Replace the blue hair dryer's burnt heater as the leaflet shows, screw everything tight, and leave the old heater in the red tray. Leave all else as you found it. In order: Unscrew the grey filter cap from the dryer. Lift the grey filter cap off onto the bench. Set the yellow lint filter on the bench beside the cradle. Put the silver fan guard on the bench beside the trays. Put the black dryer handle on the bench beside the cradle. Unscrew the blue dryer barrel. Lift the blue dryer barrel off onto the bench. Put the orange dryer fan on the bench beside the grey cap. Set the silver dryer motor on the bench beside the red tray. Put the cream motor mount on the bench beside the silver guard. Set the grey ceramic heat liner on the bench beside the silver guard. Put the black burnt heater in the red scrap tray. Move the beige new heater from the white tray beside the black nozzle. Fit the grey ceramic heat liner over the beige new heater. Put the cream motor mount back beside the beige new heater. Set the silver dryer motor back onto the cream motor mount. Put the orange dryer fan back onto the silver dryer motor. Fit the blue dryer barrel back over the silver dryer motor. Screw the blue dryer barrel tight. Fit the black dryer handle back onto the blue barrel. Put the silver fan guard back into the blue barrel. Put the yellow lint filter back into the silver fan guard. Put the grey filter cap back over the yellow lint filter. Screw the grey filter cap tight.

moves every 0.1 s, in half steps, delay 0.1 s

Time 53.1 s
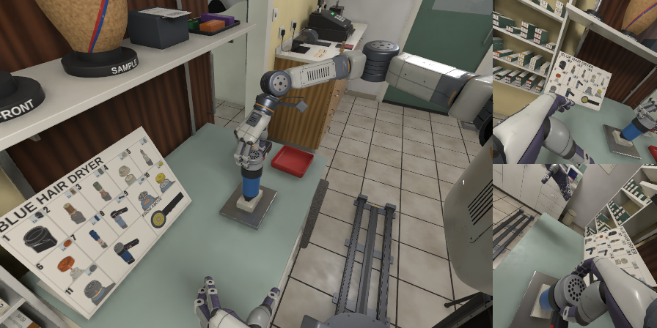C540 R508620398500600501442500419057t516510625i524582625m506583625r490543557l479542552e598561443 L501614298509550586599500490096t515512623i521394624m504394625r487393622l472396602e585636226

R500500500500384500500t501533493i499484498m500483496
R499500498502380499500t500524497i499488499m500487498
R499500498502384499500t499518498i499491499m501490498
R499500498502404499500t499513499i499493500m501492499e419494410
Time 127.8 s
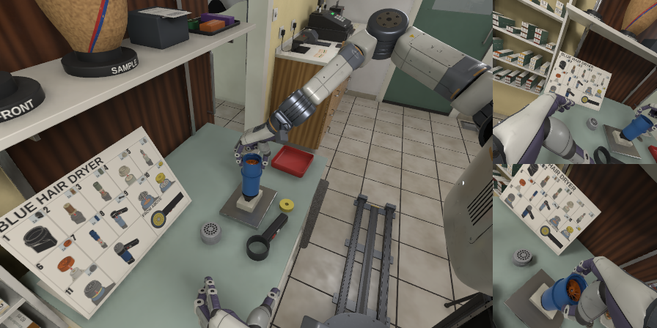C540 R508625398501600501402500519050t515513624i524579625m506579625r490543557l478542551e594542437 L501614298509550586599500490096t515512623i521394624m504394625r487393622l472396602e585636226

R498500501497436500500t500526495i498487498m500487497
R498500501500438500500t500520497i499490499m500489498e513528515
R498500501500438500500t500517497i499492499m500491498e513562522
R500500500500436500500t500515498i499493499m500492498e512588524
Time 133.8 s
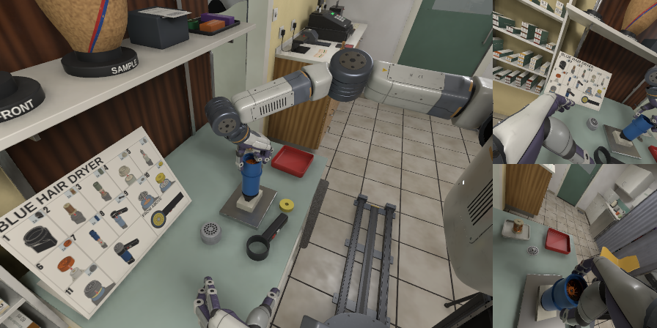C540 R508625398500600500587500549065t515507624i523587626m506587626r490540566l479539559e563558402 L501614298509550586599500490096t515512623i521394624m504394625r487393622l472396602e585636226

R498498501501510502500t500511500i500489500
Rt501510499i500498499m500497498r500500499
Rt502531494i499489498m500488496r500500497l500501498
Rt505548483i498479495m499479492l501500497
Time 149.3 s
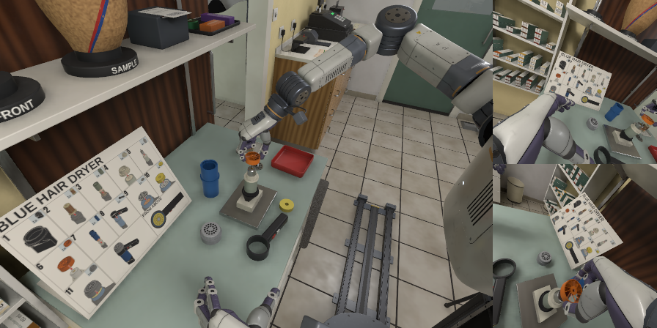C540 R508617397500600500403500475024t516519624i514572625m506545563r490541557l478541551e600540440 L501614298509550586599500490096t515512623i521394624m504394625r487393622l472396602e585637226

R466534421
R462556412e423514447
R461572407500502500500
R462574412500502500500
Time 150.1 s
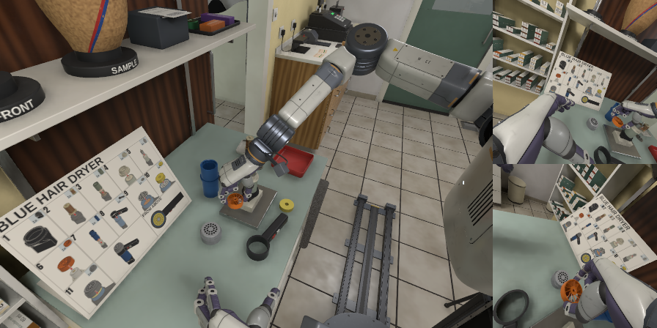C540 R495636367501600500403501476024t515519624i514572625m506545563r490543556l478542551e575550421 L501614298509550586599500490096t515512623i521394624m504394625r487393622l472396602e585636226

R467586418
R466584421
R469584421
R472578429
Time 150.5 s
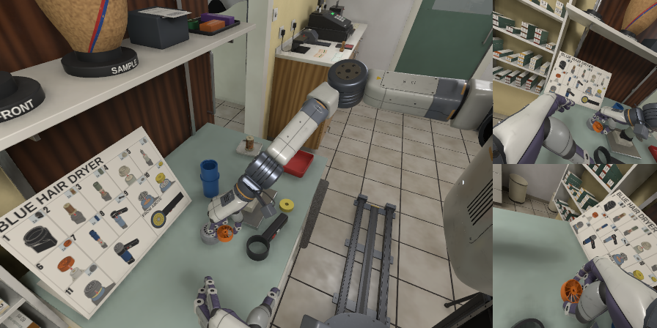C540 R489653351501600500403501476024t515519624i514572625m506545563r490543556l478542551e566569410 L501614298509550586599500490096t515512623i521394624m504394625r487393622l472396602e585636226

R479566446e487568440
R486552466e498562460
R494538487e506552481
R498526497
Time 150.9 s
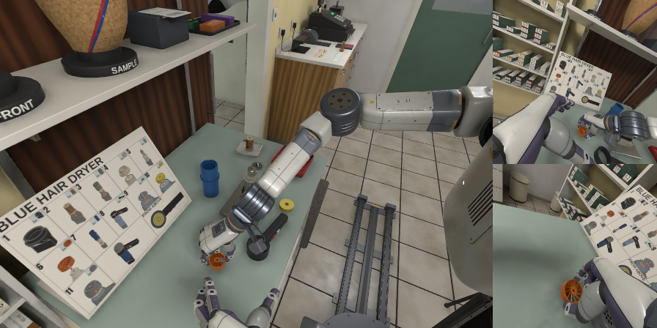C540 R485666340501600500403501476024t515519624i514572625m506545563r490543556l478542551e563582397 L501614298509550586599500490096t515512623i521394624m504394625r487393622l472396602e585636226

R498514501
R500506500
hold
hold
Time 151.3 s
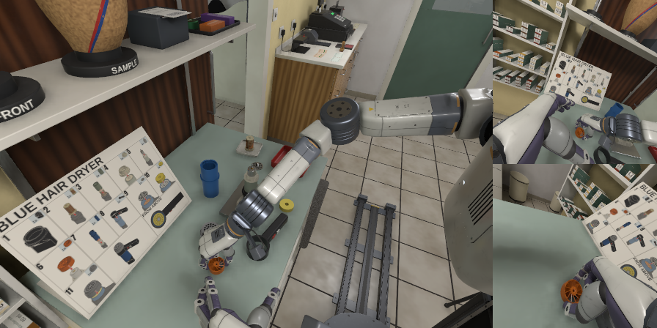C540 R484669340500600500403500476025t515519624i514572625m506545563r490543556l478542551e564586396 L501614298509550586599500490096t515512623i521394624m504394625r487393622l472396602e585636226

R498500501500500500500
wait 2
R500502500
Rt500517497i503485497
Rt500508499i501493499
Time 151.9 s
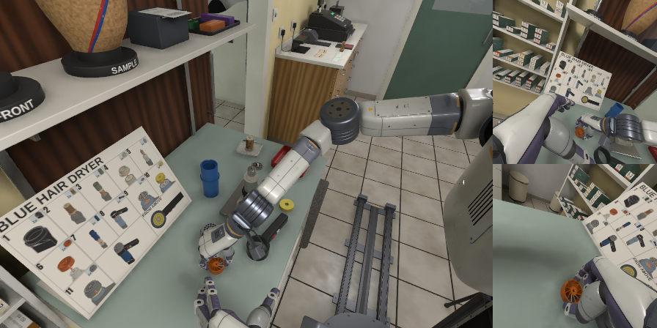C540 R484669340500600500403500476025t515519624i514572625m506545563r490543556l478542551e564586396 L501614298509550586599500490096t515512623i521394624m504394625r487393622l472396602e585636226

Rt500499500i499500500e504508502
R502502499t500498500i499502500
Rt501496500i500504500
Rt500493500i500509500m500499503r500498502l500499501
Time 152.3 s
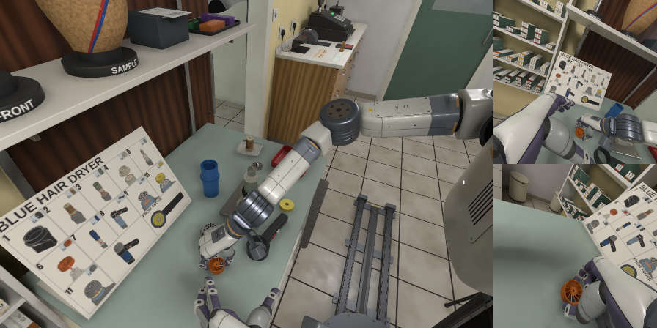C540 R484669339500600500403500476028t515516624i514573625m506545563r490543556l478542551e564587397 L501614298509550586599500490096t515512623i521394624m504394625r487393622l472396602e585636226

Rt501493500i501510500m500499507r500499504l501497503
Rt500496500i501510500m500499509r500497504l500498505
Rt500499500r500499506l500499503
Ri501504500m500500504r500499503l500500502
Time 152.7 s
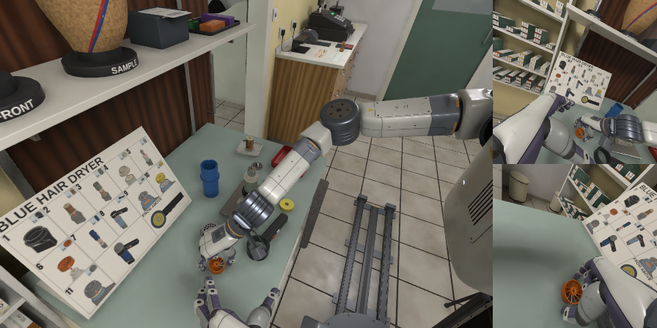C540 R484669339500600500403500476038t515510624i515584625m506543570r490541560l478539555e564587397 L501614298509550586599500490096t515512623i521394624m504394625r487393622l472396602e585636226

Rt500501500m500500503r500500502l501500502e504512502
R500488500t500503500i500500501r500500504l501500504e507514507
R501470502t501509500i500491500m501500500r500500502l501500502e509510516
R504446512500504500500t501515499i500484499m500500497r500501499l500501499e509490530
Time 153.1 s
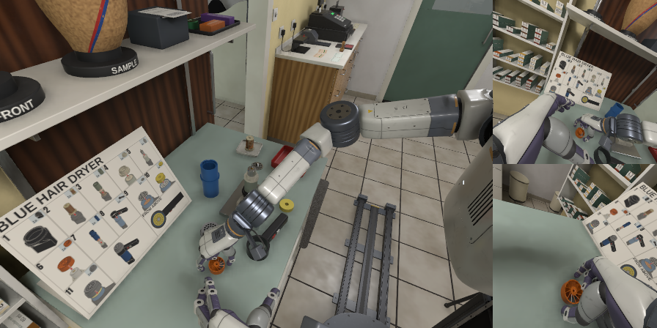C540 R484668339500600500403500476038t515512624i516586626m506543574r490540564l479539558e565589397 L501614298509550586599500490096t515512623i521394624m504394625r487393622l472396602e585636226

R511430529500510500500t501517498i501482498r500500497l501500497
R519422551500518500500t499497500i499500500m500500501r500500502l500500502
R527420566500522500500t500502500i500497500m500500502r500500502l500500502
R533424577500526500500t499493501i499505501m500500503r500500502l500500502
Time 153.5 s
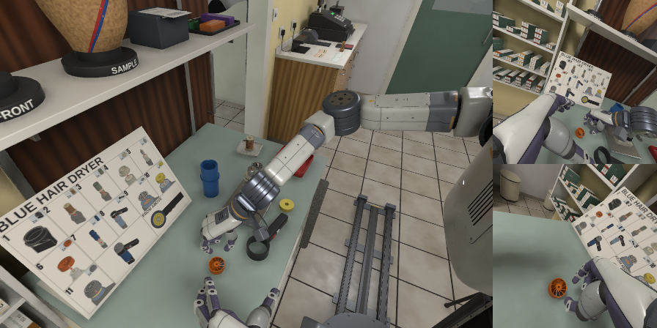C540 R487655346500600500401500484020t515523624i516572625m506543572r490540564l479539558e567585405 L501614298509550586599500490096t515512623i521394624m504394625r487393622l472396602e585636226

R533426582500528500500r500500501l500500501e532454570
R534430583499528498500e533452565
R534432586500530497500
R534436586500530497500
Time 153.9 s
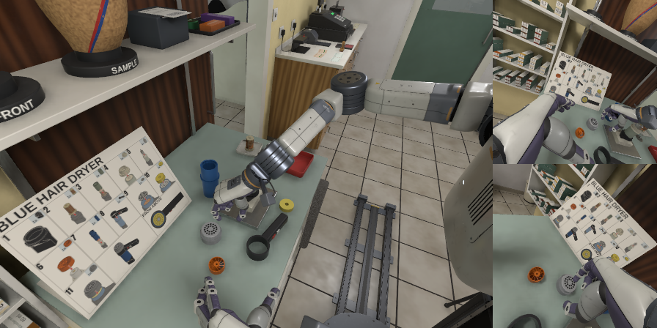C540 R493640362499600500400499502025t515519624i515575625m506543574r490540566l479539559e574576419 L501614298509550586599500490096t515512623i521394624m504394625r487393622l472396602e585636226

R534438586502530499500t500499500
R534438586500530500500
R537440587500530500500e550464550
R537442587500530500500e551458547
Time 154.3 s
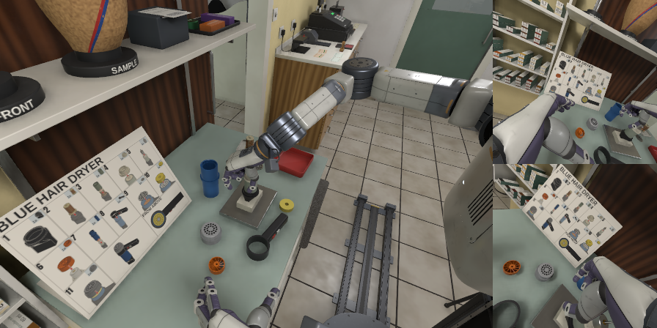C540 R500628378500600500403500522026t515518624i515575625m506543575r490540566l479539560e582570430 L501614298509550586599500490096t515512623i521394624m504394625r487393622l472396602e585636226

R537444587502528499500e549462541
R533454577500526497500
R525464563499522498500
R516488540499514498500
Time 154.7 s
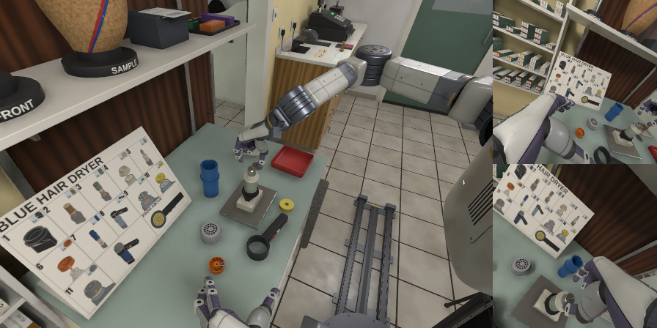C540 R507618394500600500408500540026t515518624i515575625m506543575r490540566l479539560e592563439 L501614298509550586599500490096t515512623i521394624m504394625r487393622l472396602e585636226

R507506520
R501514504502502499500
hold
hold
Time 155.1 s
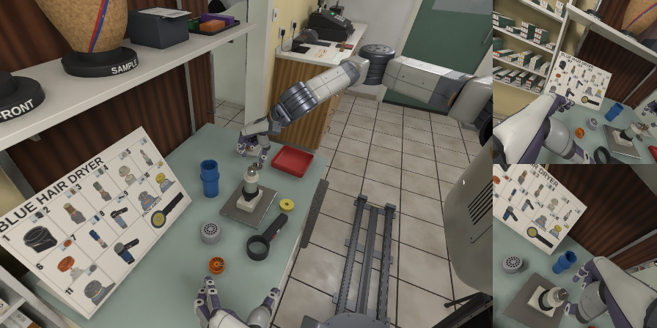C540 R508619398500600500410500544026t515518624i515575625m506543575r490540566l479539560e595563441 L501614298509550586599500490096t515512623i521394624m504394625r487393622l472396602e585636226

hold
hold
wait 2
R500516500
R500534500498500501500
